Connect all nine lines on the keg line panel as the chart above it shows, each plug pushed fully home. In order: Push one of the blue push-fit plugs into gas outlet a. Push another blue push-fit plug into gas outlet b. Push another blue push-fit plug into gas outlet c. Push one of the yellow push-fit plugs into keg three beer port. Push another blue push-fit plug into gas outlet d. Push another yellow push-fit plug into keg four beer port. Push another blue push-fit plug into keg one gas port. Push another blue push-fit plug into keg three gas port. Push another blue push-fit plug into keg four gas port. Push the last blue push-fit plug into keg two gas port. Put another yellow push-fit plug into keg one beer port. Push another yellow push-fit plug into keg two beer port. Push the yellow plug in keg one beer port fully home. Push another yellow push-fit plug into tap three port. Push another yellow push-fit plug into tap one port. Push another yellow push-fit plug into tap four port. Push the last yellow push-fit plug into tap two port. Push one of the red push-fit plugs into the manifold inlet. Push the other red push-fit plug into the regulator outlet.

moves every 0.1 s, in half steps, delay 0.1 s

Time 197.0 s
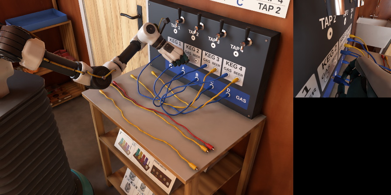C536 R540658533544585530564495423002t518534606i518557608m506546562r490543555l478542550e446645487

Rl500500501
hold
hold
hold
hold
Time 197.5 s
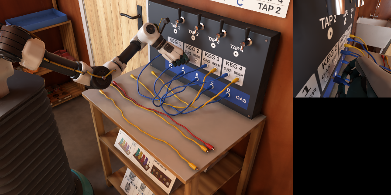C536 R540658533544585531564495423002t518534606i519558608m506546562r490544555l477542551e446645487

hold
hold
hold
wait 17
R499498502500494500500t501508496i501490494m500499501r500500501l501500500
R502498506500490500500t502511495i502488493
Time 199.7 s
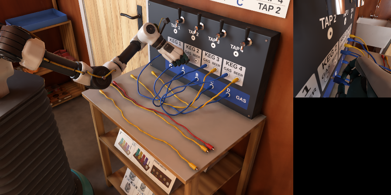C536 R540658534543585531565495424002t518534606i519557608m506545562r490544555l478542551e446645487

R504498505500490500500
R506496505i502488492
R506496507i499487492
R504494507t501512494
R502492506503500495500t502513493i499486491
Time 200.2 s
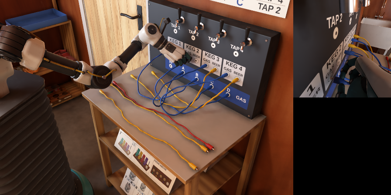C536 R542658535542585533568495427001t517534606i521557608m506545563r490544556l478542551e446644487

R502492506508500491500t504516491i502485490
R502492506511500488500t505518490i503483489
R504488507511498488500t506520488i504481487
R504488507t506522486i505479485
Rt507525484i505477483
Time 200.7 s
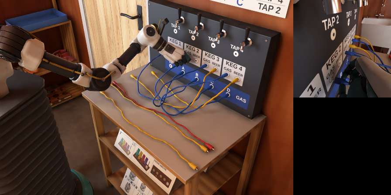C536 R542657536547580538568495427001t515535606i519557607m506545563r490544556l478542551e446646485

R502492508501500498500
hold
hold
hold
R497492503
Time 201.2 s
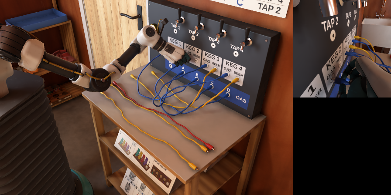C536 R542657536548579538568494427001t515535605i519557607m506545563r490544556l478542551e445647485

R493492498501500502500
R488494493492500509500
R484496488486502515500
R487494491488502514500t505521487i504481487m500501499r500500499
R492494494t505517490i503484490m500501498r500501498l500501499
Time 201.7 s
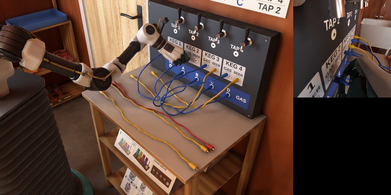C536 R540657535542584533568495427001t517535606i519557607m506545563r490543556l478542551e446645486

Rt504513493i502488493
Rt502511494i502489494r500500499
Rm500500501r500499500
hold
hold
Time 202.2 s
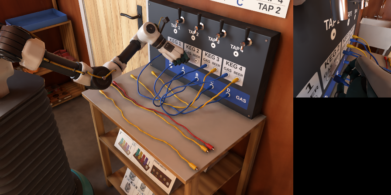C536 R540657534541585532568495426002t520534606i518557608m506546562r490543555l478543550e446645486

hold
Rr500500501l501499501
hold
R498498499
R500508500499504498500
R500514500499508498500
R498510501
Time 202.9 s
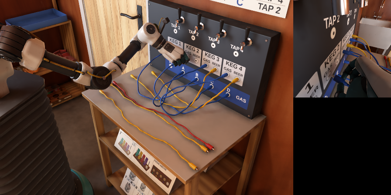C536 R540659534543585531566494425002t520534605i518557608m506546562r490543556l478542551e446645487

hold
hold
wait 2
R499496498
Rt499511495i502488492
R499494498
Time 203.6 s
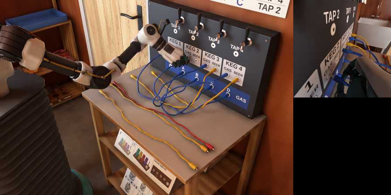C536 R540659534543585531565494424002t520534606i521557608m506546562r490543556l478542551e445645488

hold
hold
Rt504511495i494489493
hold
hold
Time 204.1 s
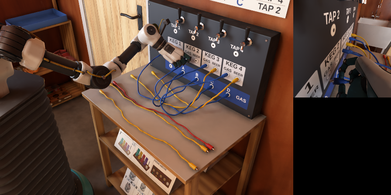C536 R540659534543585531565494424002t517535606i523557608m506546562r490543556l478542551e446645488

hold
Rt502512494i502488493
hold
hold
hold
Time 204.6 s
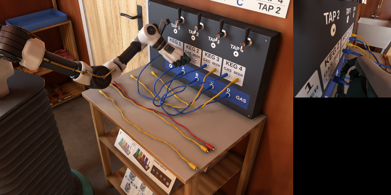C536 R540659534543585531565494424002t519534606i523557608m506546562r490543556l478542551e446645488

hold
Ri498487492
hold
hold
Rt502512494i501488493
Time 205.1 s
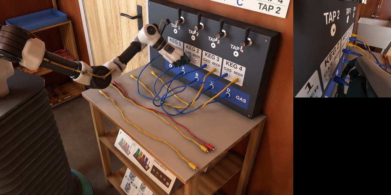C536 R540659534543585531565494424002t520534606i519557608m506546562r490543556l478542551e446645488

hold
hold
hold
hold
hold
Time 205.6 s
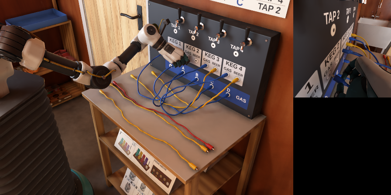C536 R540659534543585531565494424002t521534606i519557608m506546562r490543556l478542551e446645488

R496484499502504499500
R494474500502506499500
R494474500502506499500
hold
hold
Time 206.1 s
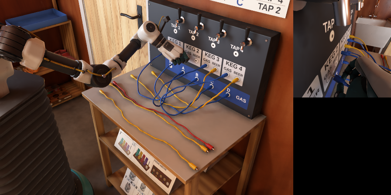C536 R540656534544584530562495422002t521534606i519557608m506546562r490543556l478542551e446644489

hold
R501496502t499512494
R503496503
R506496507
R506496507501500498500
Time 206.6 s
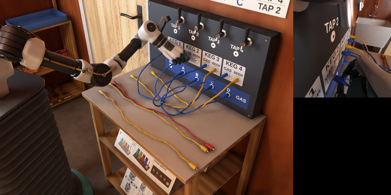C536 R541656535544585530562495422002t519534606i519557608m506546562r490543556l478542551e446643490

R505496509507500489500
R505498509514498483500t501513493i503487492
R505498509511498486500t502515492i503485490
Rt502518490i504483488
R502492508501498498500t503520489i505481487
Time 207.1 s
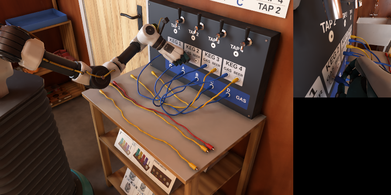C536 R542657536550579535562495421002t518534605i519557608m506546562r490543556l478542551e445645488

Rt503522487i505479485
Rt504524485i506477483
hold
R499492504t503522487i505478485
R496492499t503520489i505479486
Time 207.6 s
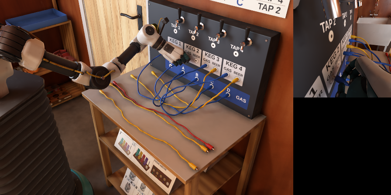C536 R542657536551579535562495422001t518535605i518557607m506546562r490543556l478542551e445646488

R491496497495498504500t503519489i505480486
R487502491488494514500i504481487
R488508489486494517500t501517490i504482488
R495508489491496511500t500513494i503486492r500500499
R500506492t500508496i502490494m500500499r500501499l500501499
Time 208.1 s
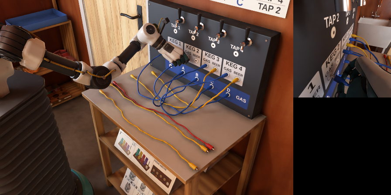C536 R540658535544584532565495424001t519535605i519557608m506546562r490543556l478542551e445645488

Rt500507497i502491495
Rm500499500
Rr500499500l500499501
hold
hold
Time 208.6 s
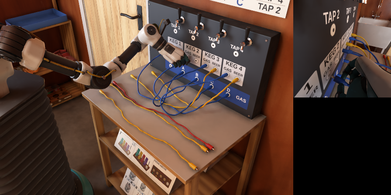C536 R541659534543585531565495424002t519534606i519557608m506545562r490543555l478542550e446645487

hold
hold
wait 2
R498494499501496498500
R498490501501494498500
R501492502
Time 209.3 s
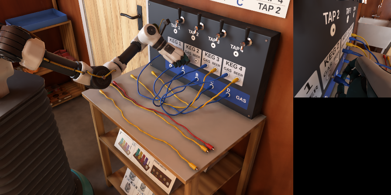C536 R540659534543585531566495425002t519534606i519557608m506545562r490543555l478542551e446645487

R502494506
R504496507
R506494507
R506494505
Rt501510495i501489494m500500501l501500500
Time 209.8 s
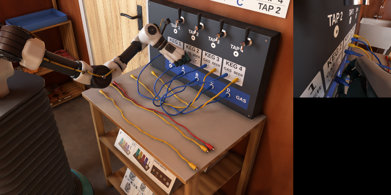C536 R542659535543585532567495426002t518534606i519557608m506545562r490543555l478542551e446644488

R502490506505498496500t502512494i502487492
R500486508508498491500t503514493i503486491
R500482508511498488500t503516492i503484490
R498484509509498489500t503517491i503483489
R498484509508498491500t503518490i503482488
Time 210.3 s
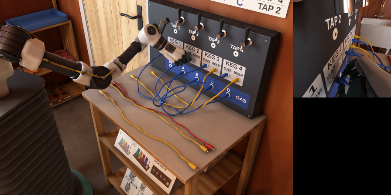C536 R542658536546582536567495426001t517535606i519557608m506545563r490543555l478542551e446645487

hold
hold
hold
R501484510500506500500t504522486i505477483r499500500
R502482512498510499500t505523485i506476482
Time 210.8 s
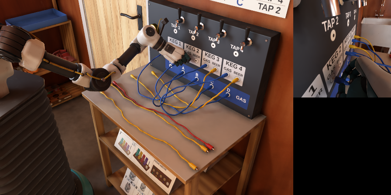C536 R542657536548579538567495426001t517535605i518558608m506545563r490543555l478542551e445646485

R502482514492510494500i506476481
R504486513486508488500t505525484i506475481
R504486513482506482500
R504486513485504484500
R503488511496502493500
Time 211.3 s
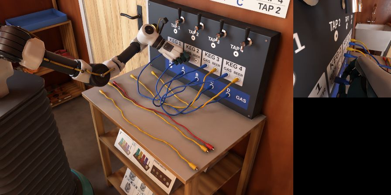C536 R543656537556579525559483421001t516536606i518558609m506545563r489543555l478542551e443644493

R505488511510502505500
R508488512519504513500
R510488514519504515500
R511488516512504511500
R508490514
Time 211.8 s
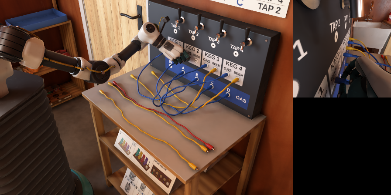C536 R543656538551581529557493418000t515536606i518558609m506545563r489543555l478542551e445640495

R507490515
hold
hold
R502492506503492497500
R496492499505486494500
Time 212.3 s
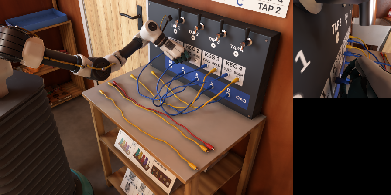C536 R544656538550582529556495417000t514536606i518558609m506545563r489543555l478542551e445640495

R491494497503486495500
hold
R492490500
R492490500
hold
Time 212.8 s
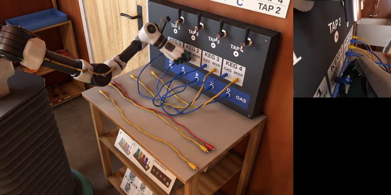C536 R543656538550580533562494421000t516536606i518558609m506545563r489543555l478542551e445644491

hold
R496490501t504522485i506476482m500500501r500500501l500500501
R499490502t502511494i503488491m500499505r500500503l501499503
R499488504t501496499i500503497m500501507r501498508l501498507
R497484503t500490501i498509498m500499509r500498505l501499504
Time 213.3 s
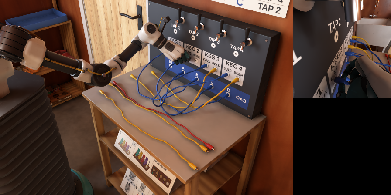C536 R543656538549580533562494421000t517536606i519558609m506544564r490543557l478541552e445643491

R489472497t500489502i497510499m500499507r500499504l500499502
R477464486t500492501i498508500r500500503l500500502
R465452473499496502500t500498500i499502501
R456448465498488507500t500501499i500499500r500500502
R456460463493478512500r500500502l500500501
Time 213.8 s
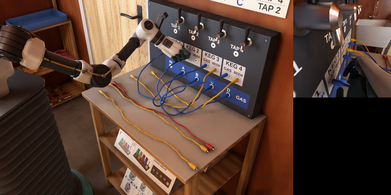C536 R538649535549580534563495423015t517525607i517569608m506543574r490541564l478540558e446645486

R458480465489470518500i500499500
R459494467485464519500r500499501l501500501
R461498468483462520500
R462498470482462518500
R467496472484466515500l500499501
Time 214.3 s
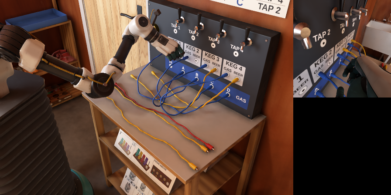C536 R529646527530589536580497440014t517527606i517568608m506543574r490540566l479540559e450646472

R470496478487474512500
R478496482490480509500
R487498491
hold
hold
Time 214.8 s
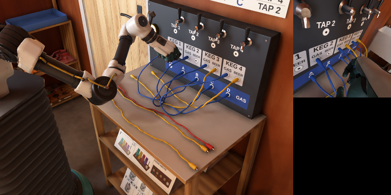C536 R523647522514594531591500458014t517527606i517568608m506543574r490540566l479539560e455643460

hold
hold
B500498498
B499493493
B497485486
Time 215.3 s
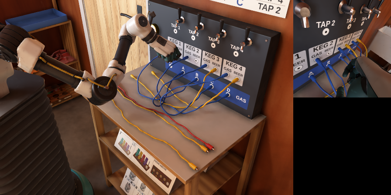C536 R524646521514594531591500457014t517527606i517568608m506543574r490540566l479539560e455643458

B495476478
R502498493500500500500 B493469471
B492463465
B491458461
B490455458
